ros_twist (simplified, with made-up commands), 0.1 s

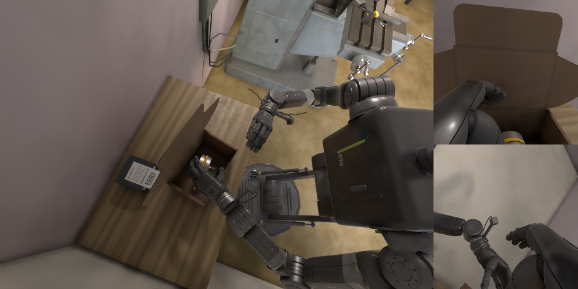R 313 -106 226, 50 77 -40, 6 43 90, 96, tips 15 -12 123, 21 106 124, 4 106 125, -13 107 122, -28 104 102. L 461 -42 178, 4 -76 -65, -92 22 -32, 90, tips 15 6 124, 21 -99 125, 4 -99 125, -12 -100 121, -27 -99 105. Base. Camera 493 125 869, -8 -33 -94, -99 -4 10

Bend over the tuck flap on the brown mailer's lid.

right_twist: {linear: {x: 0.087, y: -0.030, z: 0.124}, angular: {x: 0.62, y: 0.19, z: -0.18}}
right_gripper: {position: 0.096}
right_thumb: {thumb_x: 0.000, thumb_y: 0.000, thumb_z: 0.000}
right_index: {index_x: 0.000, index_y: 0.000, index_z: 0.000}
right_middle: {middle_x: 0.000, middle_y: 0.000, middle_z: 0.000}
right_ring: {ring_x: 0.000, ring_y: 0.000, ring_z: 0.000}
right_little: {little_x: 0.000, little_y: 0.000, little_z: 0.000}
left_twist: {linear: {x: 0.018, y: 0.069, z: 0.070}, angular: {x: -0.02, y: -0.32, z: 0.50}}
left_gripper: {position: 0.090}
left_thumb: {thumb_x: 0.000, thumb_y: 0.000, thumb_z: 0.000}
left_index: {index_x: 0.000, index_y: 0.000, index_z: 0.000}
left_middle: {middle_x: 0.000, middle_y: 0.000, middle_z: 0.000}
left_ring: {ring_x: 0.000, ring_y: 0.000, ring_z: 0.000}
left_little: {little_x: 0.000, little_y: 0.000, little_z: 0.000}
cmd_vel: {linear: {x: 0.000, y: 0.000}, angular: {z: 0.00}}
